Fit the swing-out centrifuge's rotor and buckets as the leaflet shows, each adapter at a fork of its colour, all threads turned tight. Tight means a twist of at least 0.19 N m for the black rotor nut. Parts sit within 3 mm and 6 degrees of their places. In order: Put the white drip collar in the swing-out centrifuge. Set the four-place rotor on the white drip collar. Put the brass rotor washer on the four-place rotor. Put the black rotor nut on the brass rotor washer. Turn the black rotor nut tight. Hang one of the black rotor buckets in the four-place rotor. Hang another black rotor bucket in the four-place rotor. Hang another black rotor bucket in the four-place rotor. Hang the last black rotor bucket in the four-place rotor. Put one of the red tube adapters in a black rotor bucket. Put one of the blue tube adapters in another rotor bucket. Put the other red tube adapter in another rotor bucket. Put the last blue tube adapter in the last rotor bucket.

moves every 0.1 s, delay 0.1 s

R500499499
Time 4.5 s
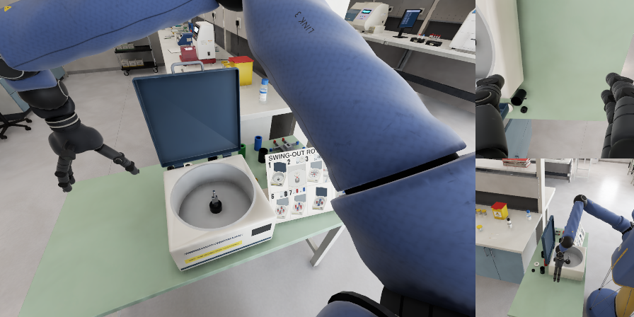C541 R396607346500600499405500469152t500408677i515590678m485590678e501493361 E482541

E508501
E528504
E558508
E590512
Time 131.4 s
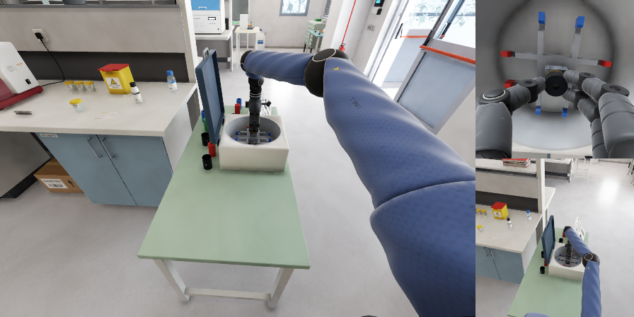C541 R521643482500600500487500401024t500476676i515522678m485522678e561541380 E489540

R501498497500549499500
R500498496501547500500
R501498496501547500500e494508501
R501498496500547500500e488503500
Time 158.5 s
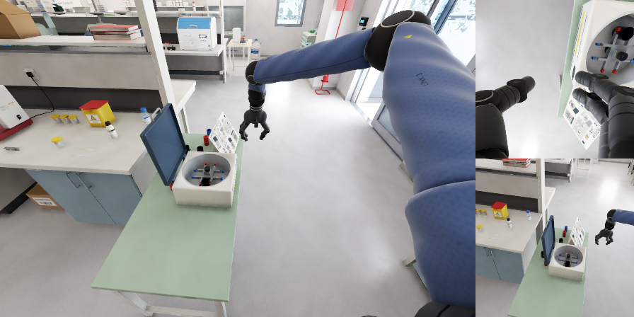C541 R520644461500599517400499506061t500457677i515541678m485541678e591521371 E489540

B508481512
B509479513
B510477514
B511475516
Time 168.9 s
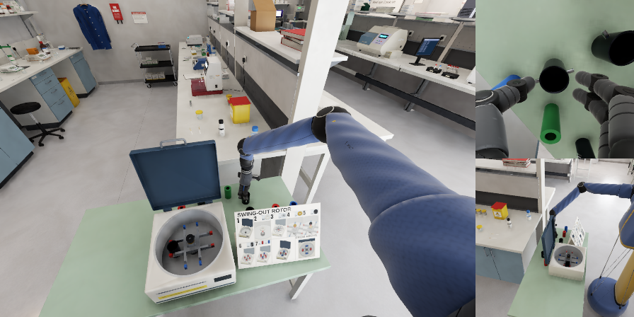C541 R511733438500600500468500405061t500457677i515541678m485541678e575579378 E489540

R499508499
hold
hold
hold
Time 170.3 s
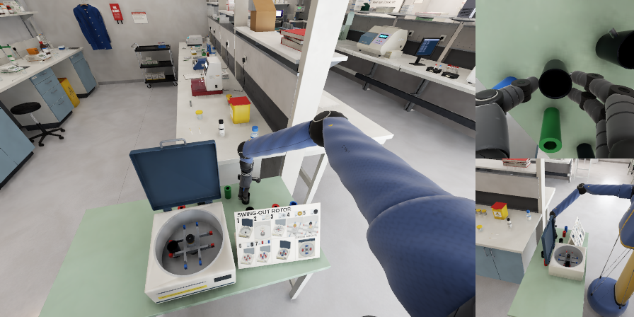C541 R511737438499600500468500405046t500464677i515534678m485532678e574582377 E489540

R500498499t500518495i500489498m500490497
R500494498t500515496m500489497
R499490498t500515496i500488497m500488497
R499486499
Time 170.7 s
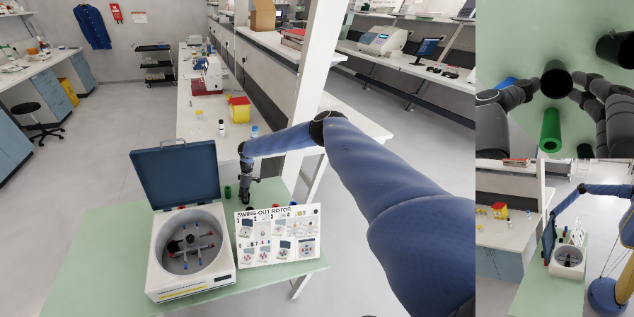C541 R511736438500600500468500405042t500468676i515534678m485531678e574582377 E489540

R499483499
R499482499
R500484499
R500490499
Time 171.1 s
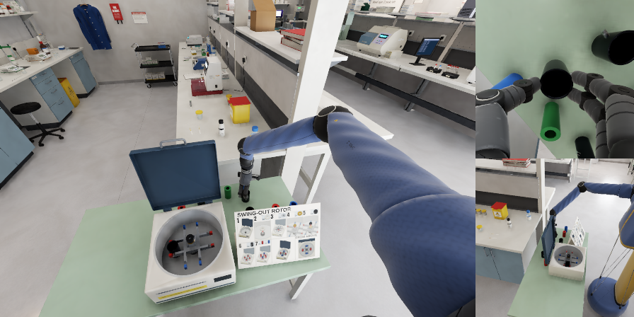C541 R511730438499600501468500405042t500468676i515534678m485531678e577578378 E489540

R500495499
hold
hold
R499488498
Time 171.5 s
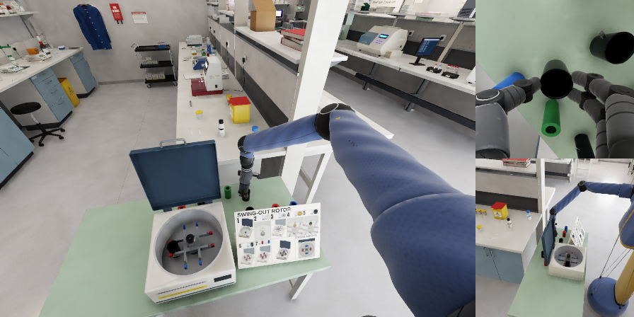C541 R511728438499600500468500405042t500468676i515534678m485531678e577576378 E489540

R498477496
R493467489500499499500e502479502
R488464477499497499500
R484462469500497500500
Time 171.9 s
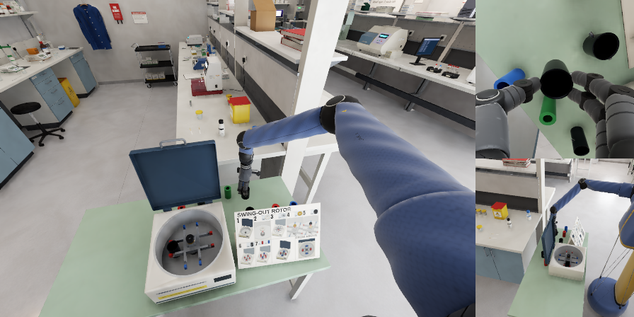C541 R509718435500600501469501405042t500468676i515534678m485531678e579570378 E489540

R481464463500497500500
R479466459499497499500
R478469457499497499500e499481501
R478471457e499482501
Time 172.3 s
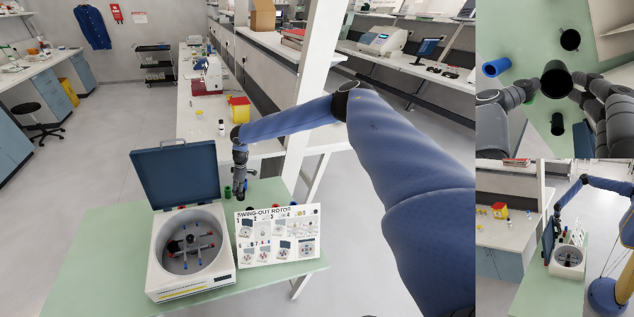C541 R502703419500600501473501404042t500468676i515534678m485531678e584559378 E489540

R477471456498498500500
R477472456
R477475455498499499500
R474480454498499499500e484492502
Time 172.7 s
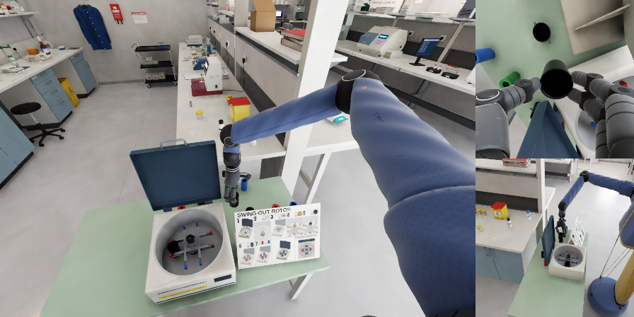C541 R493692400500600501476501403042t500468676i515534678m485531678e584552378 E489540

R471487454498498499500e479495504
R469495454498497499500e474502504
R466500456499496500500e470506505
R466510455499495500500e466515504
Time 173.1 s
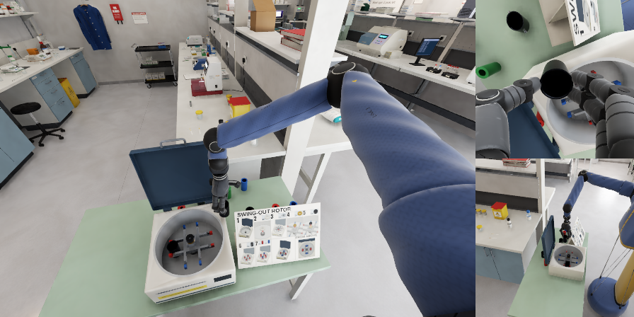C541 R480686381501600499479499402042t500468676i515534678m485531678e576548380 E489540

R466511458500495500500e467514504
R471520462500496500500e467522502
R476522471500496500500e472520502
R486523481499497500500e482520500
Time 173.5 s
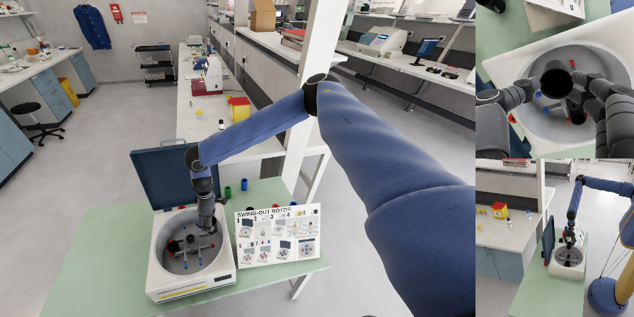C541 R468694364502600499486500401042t500468676i515534678m485531678e561555381 E489540

R493518491500498501500e492516501
R497509497
hold
R499497500500500500500
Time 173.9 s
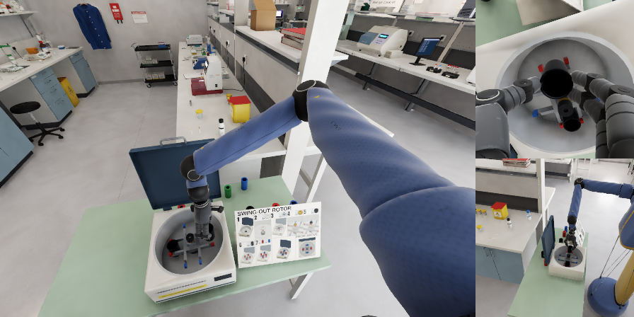C541 R465700360501600499488499401042t500468676i515534678m485531678e555560381 E489540

hold
hold
R498504500
R497510500500499500500
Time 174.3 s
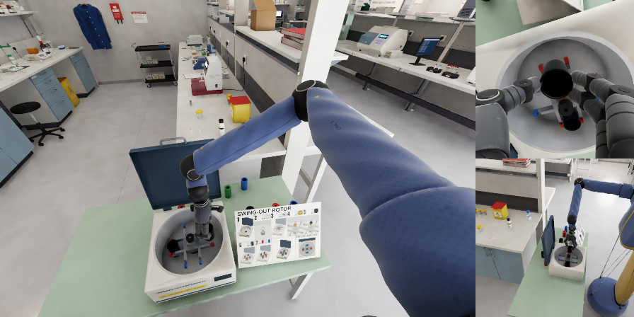C541 R465700360501600499489499401042t500468676i515534678m485531678e555560381 E489540

R498513499
R499514499e497510499
R499518499e497511499
R499521499
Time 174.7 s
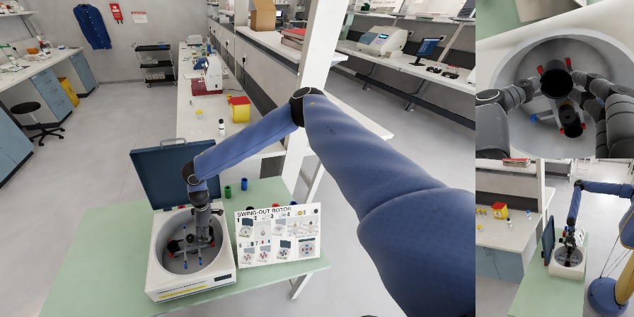C541 R464709361502600499489499401042t500468676i515534678m485531678e553566381 E489540

R499523497
R499518499
R500515498
R500511499
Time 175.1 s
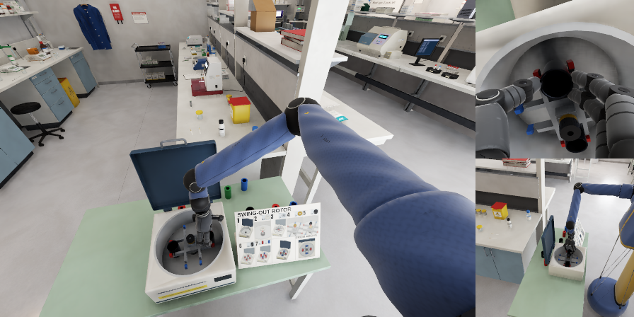C541 R464718360502600499490499401042t500468676i515534678m485531678e551572380 E489540

R499505499
hold
hold
hold
Rt500507499i500494499m500494499
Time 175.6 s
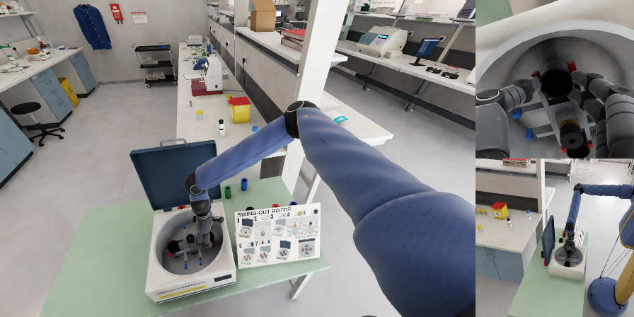C541 R464721360501600499489499401042t500468676i515534678m485531678e551575380 E489540

Rt500501500i500499500m500499500
Rt500499500i500502500m500502500
Rt500498500i500503500m500503500
Rt500497500i500504500m500504500
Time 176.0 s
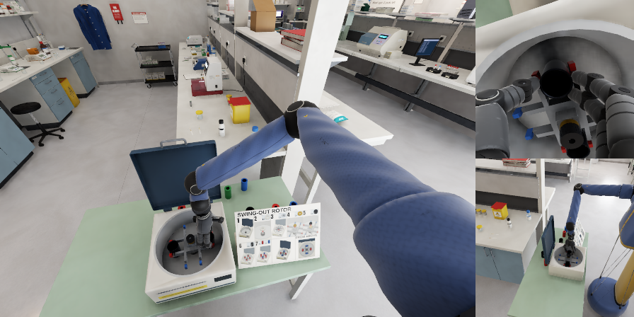C541 R464721360501600499489499401046t500466677i515536678m485533678e551575380 E489540

Rt500495500i500504500m500505500
hold
Ri500501500
Ri500499500
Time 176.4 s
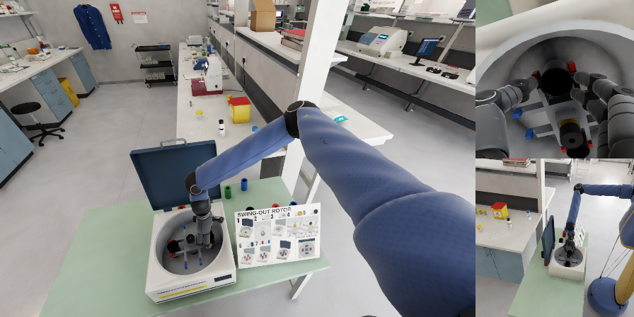C541 R464721360501600499489499401055t500461677i515539678m485538678e551575380 E489540

Rt500499500i500499500
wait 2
R499490499
R500481500500501500500t500497500i500502500m500503500
R502474504500503500500e507482502
R506471509501506499500
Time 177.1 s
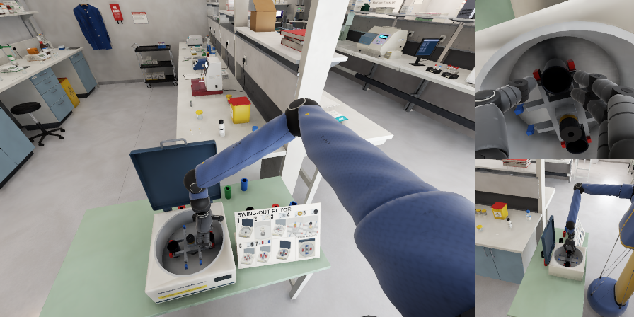C541 R464717360501600499489499401056t500460677i515539678m485539678e552572380 E489540

R513471519502510499500
R520474528502513499500i500501500
R525478534501514499500
R528484537501514499500
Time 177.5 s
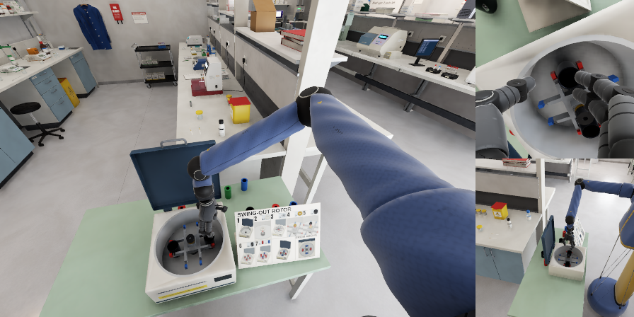C541 R470705369502600501475502403060t500458677i515540678m485541678e560564381 E489540

R531491537501515500500e532494498
R534497535500516500500e534497496
R536504532500516501500e536504495
R537510530500516501500e534508494
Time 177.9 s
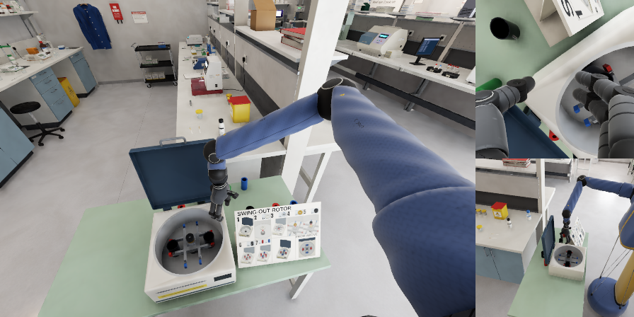C541 R483700385502600501454502411061t500457677i515541678m485541678e575559380 E489540

R539519524499516501500e533518493
R539520524499516501500e533516492
R538524522500516501500
R535526520501515500500
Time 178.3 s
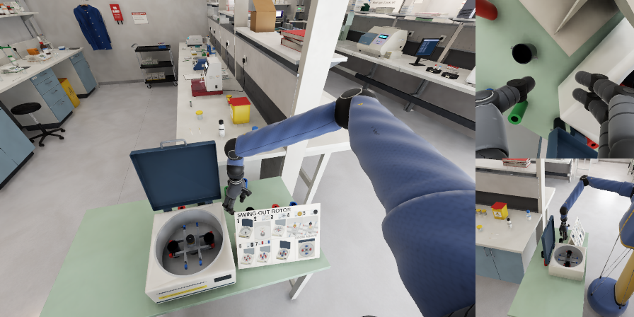C541 R500708398500600499433499425061t500457677i515541678m485541678e589565377 E489540

R531525517501514500500
R526523515501513500500
R518519510501510500500
R510514505501507500500e502510498
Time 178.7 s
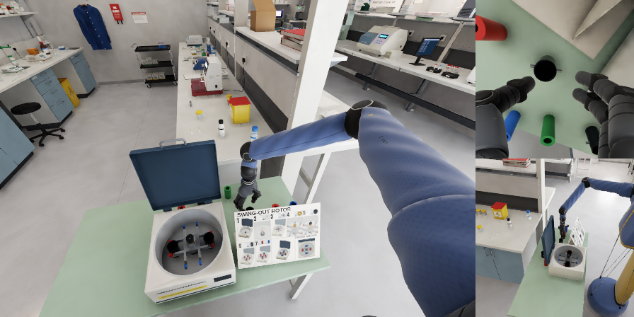C541 R513720406500600499419499442061t500457677i515541678m485541678e598573374 E489540

R503507501501504500500
hold
hold
hold
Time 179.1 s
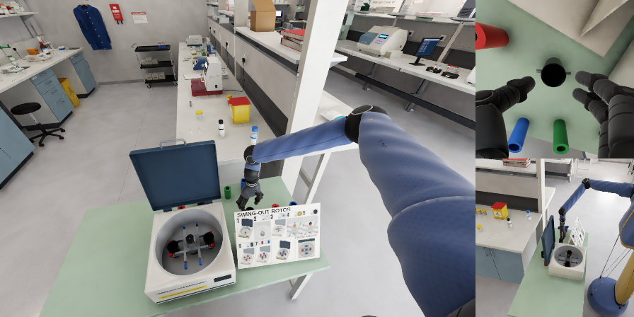C541 R516724408500600499415499447061t500457677i515541678m485541678e599576373 E489540

R500506500501501499500
R500515501
R500520500500501500500
R500520499
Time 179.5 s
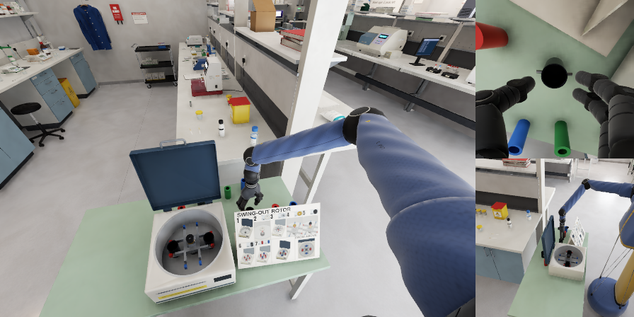C541 R516728409500600500415500448061t500457677i515541678m485541678e597578374 E489540

R500517499
R499513498501500500500
R499506499
R499501499
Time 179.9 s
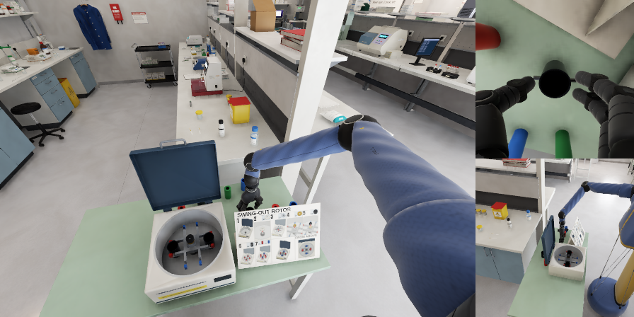C541 R517736408500600500414500449061t500457677i515541678m485541678e596584373 E489540

hold
hold
Rt500505500i500495500m500495500
hold
Rt500505500m500495500
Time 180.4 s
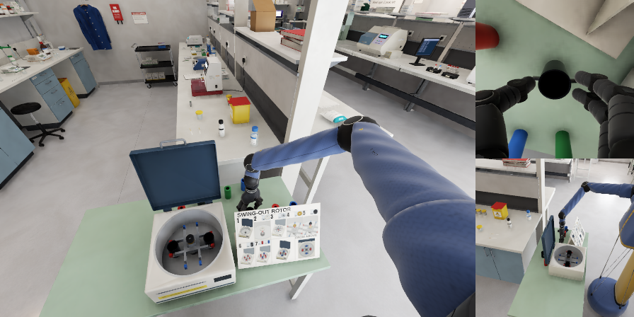C541 R517737409500600500414500449057t500459677i515539678m485539678e596584373 E489540

Rt500505500i500495500m500495500
Rt500505500i500495500m500494500
Rt500501500i500495500m500494500
Rt500499500i500499500m500499500
